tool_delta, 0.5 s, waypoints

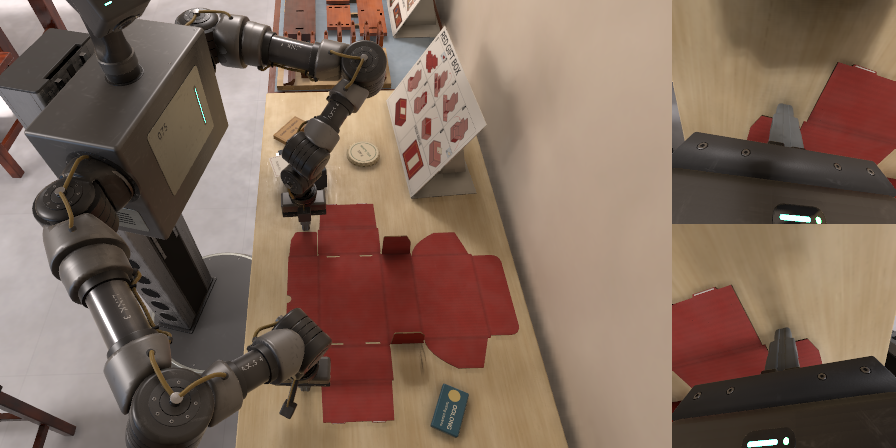R -71 1016 291, 0 100 0, -100 0 2, 0. L -86 1016 715, 0 100 0, 100 0 8, 0. Base. Camera 1028, 0 82 58, 100 0 0

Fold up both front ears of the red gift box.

R488499497481507499500 L488502497518506500500 B500500500
